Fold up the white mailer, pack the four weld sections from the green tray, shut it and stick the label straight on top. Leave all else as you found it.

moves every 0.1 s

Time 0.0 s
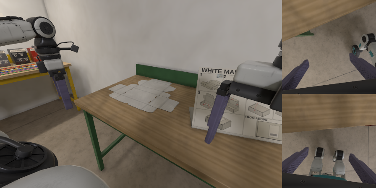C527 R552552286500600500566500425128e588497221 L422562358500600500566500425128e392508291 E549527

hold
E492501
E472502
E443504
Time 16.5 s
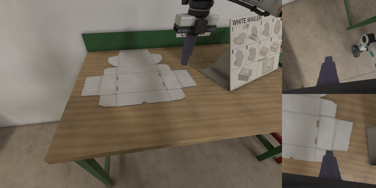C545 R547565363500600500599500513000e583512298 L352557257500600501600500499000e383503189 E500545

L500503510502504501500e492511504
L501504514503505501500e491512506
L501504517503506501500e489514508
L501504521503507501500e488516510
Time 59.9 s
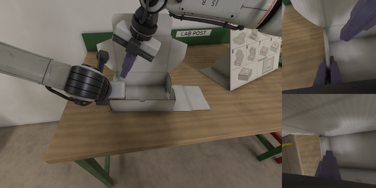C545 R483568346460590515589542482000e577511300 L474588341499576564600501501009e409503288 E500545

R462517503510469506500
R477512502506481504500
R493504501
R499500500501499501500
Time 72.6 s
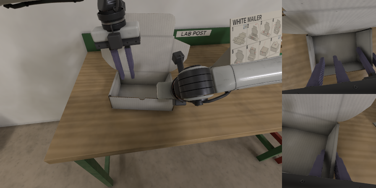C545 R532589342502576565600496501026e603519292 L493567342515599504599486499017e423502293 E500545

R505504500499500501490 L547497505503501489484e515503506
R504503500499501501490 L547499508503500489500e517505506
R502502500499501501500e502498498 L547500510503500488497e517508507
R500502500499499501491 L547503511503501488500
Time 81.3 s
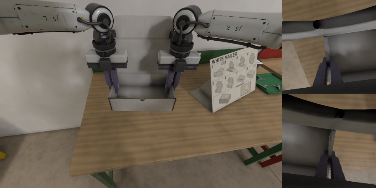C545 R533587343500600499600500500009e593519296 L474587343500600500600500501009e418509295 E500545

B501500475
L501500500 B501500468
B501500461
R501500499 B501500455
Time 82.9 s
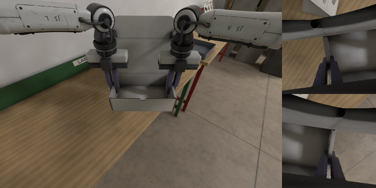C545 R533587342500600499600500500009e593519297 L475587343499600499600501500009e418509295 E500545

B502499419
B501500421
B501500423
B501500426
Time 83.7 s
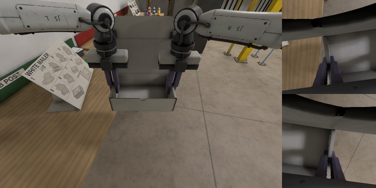C545 R533588342499600499600501500009e593519297 L475587343499600499600501500009e418509295 E500545

R499499499 B501500448
B501500454
B501500459
B501500465
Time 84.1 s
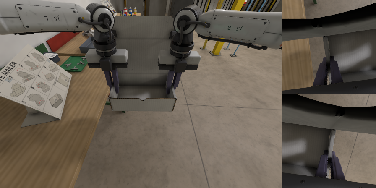C545 R533587342499600499600501500009e593519297 L474587343500600499600500500009e418509295 E500545

B500500473
R499500500 L499500500 B500500480
B500500486
R498500501 L499500500
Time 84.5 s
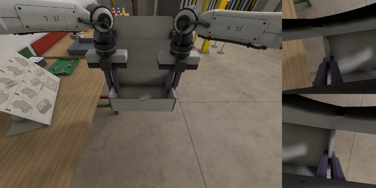C545 R533587342500600500600500500009e593519297 L474587343500600500600500500009e418509295 E500545

R499500501 B502500499
B506500500
B511500500
B516500500
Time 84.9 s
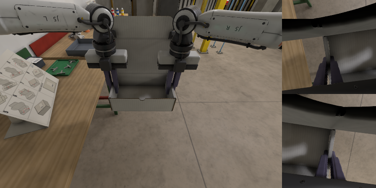C545 R533587343500600500600500500009e593519297 L474587343500600500600500501009e418509295 E500545

B521500500
B525500500
R500500500 B530500500
B535500499
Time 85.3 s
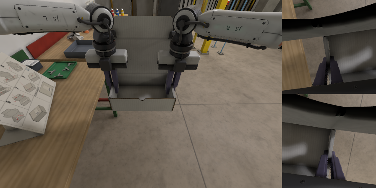C545 R533587343500600500600500500009e593519297 L474587343500600500600500501009e418509295 E500545

B539500499
L500500501 B543500500
B547500500
B551500500
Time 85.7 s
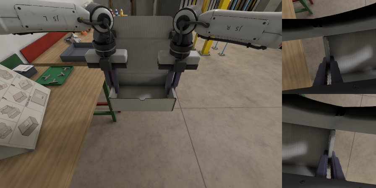C545 R533587343500600500600500500009e593519297 L474587343500600500600500501009e418509295 E500545

B554500500
B558500500
B561500499
B563500499
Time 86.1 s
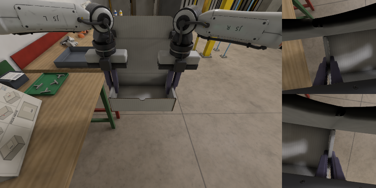C545 R533587343500600500600500500009e593519297 L474587343500600500600500500009e418509295 E500545

B565500500
B567500500
B569500500
B571500500
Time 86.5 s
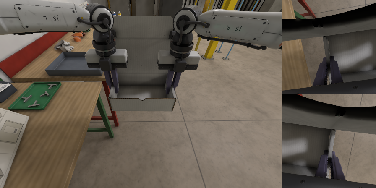C545 R533587343499600500600501500009e593519297 L474587343500600500600500500009e418509295 E500545

B572500499
B572500499
B573500500
B573500500
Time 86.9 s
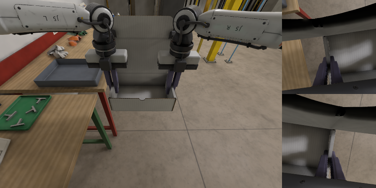C545 R533587343499600500600501500009e593519297 L474587343500600500600500500009e418509295 E500545

B572500500
B571500500
B570500499
B569500499
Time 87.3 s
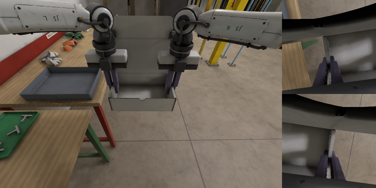C545 R533587343500600499600500500009e593519297 L474587343500600500600500500009e418509295 E500545

B568500500
B566500500
B563500500
B560500500
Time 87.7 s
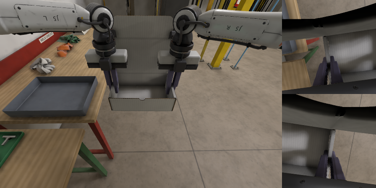C545 R533587342499600499600501500009e593519297 L474587343500600499600500500009e418509294 E500545

B557500499
B554500499
B551500500
B547500500
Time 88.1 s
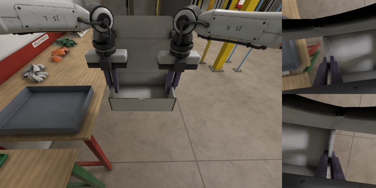C545 R533587342499600499600501500009e593519297 L474587343500600499600500500009e418509294 E500545

B543500500
B538500500
B534500500
B530500500
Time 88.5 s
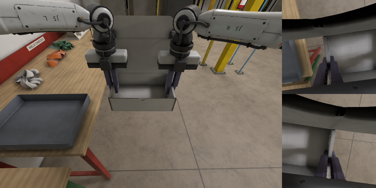C545 R533587342499600499600501500009e593519297 L474587343500600499600500500009e418509294 E500545

B525500500
B520500500
B515500500
B510500500
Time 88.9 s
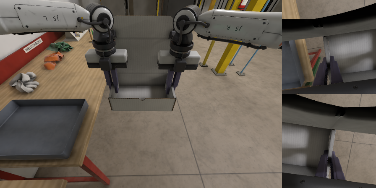C545 R533588342499600499600501500009e593519297 L474587343500600499600500500009e418509294 E500545

B506500500
hold
B500500504
B499500509
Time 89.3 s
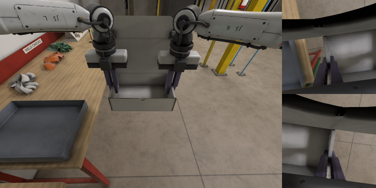C545 R533587342499600499600501500009e593519297 L474587343500600499600500500009e418509295 E500545

B500500514
B500500518
B500500523
R499500500 L499500500 B500500527
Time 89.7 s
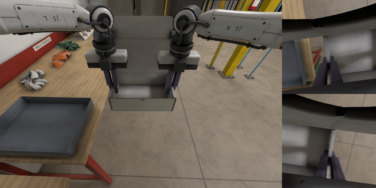C545 R533587342499600499600501500009e593519297 L474587343500600500600500500009e418509294 E500545

B501500532
B501500536
L500500500 B500500540
B500500544
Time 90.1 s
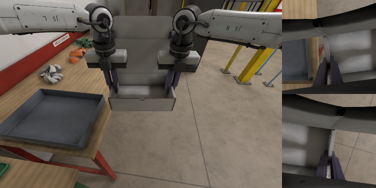C545 R533588343499600499600501500009e592519297 L474587343500600499600500501009e417509294 E500545

B500500548
R499500500 B500500552
B500500556
R499499500 B500500559
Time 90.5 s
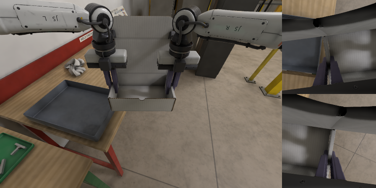C545 R533588343500600499600500500009e592519297 L474587343500600499600500501009e417509294 E500545

B500500562
L500500500 B500500565
B500500568
R499500500500499500500 B500500571
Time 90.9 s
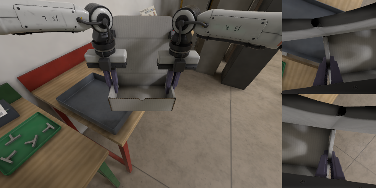C545 R532587343500600499600500500009e590519299 L474587343500600499600500501009e415509292 E500545

B500500574
B500500576
L500499500 B500500577
B500500579
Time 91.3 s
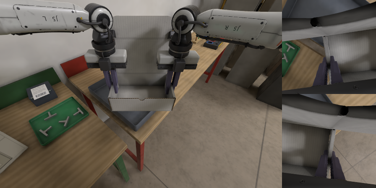C545 R532587343500600499600500501009e592519297 L474587343500600499600500501009e417509294 E500545

B500500581
L500500500 B500500582
B500500583
B500500584
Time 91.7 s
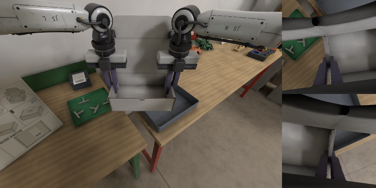C545 R532588343500600499600500501009e592519297 L473587343500600499600500501009e417509294 E500545

B500500584
B500500584
B500500585
B500500585
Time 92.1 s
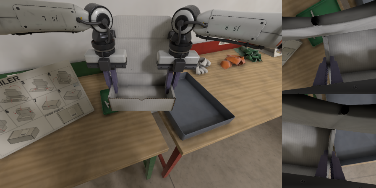C545 R532588343500600499600500501009e589519300 L473587343500600499600500501009e415509291 E500545

B501500584
B501500583
B500500581
B500500580
